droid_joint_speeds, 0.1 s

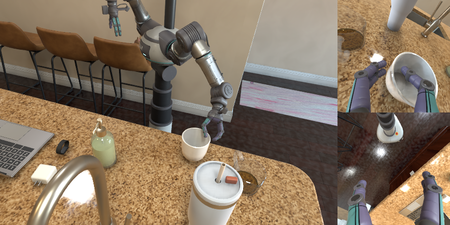R joints 155 -9 55 59 -16 -98 -38, 273 40 1211, 0 0 -100, 0 100 0, 83, tips 0 -50 96, 8 49 97, -8 49 97. L joints 152 40 -85 107 117 -57 -22, 141 598 1017, 61 57 -55, 78 -55 29, 23, tips 0 17 96, 8 -17 97, -8 -17 97. Torso joints 341. Camera 578 1016 1568, -42 -67 -62, -87 49 6

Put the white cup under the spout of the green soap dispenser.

[0.00, 0.00, 0.00, 0.00, 0.00, 0.00, 0.00, 0.00, 0.000, 0.000, 0.000, 0.000, 0.000, 0.000, 0.000, 0.000, 0.000, -0.04, 0.16, 0.10, -0.03, 0.13, 0.00, -0.17, 0.85, 0.000, -0.015, 0.000, 0.000, 0.020, 0.000, 0.000, 0.017, 0.000, 0.000]
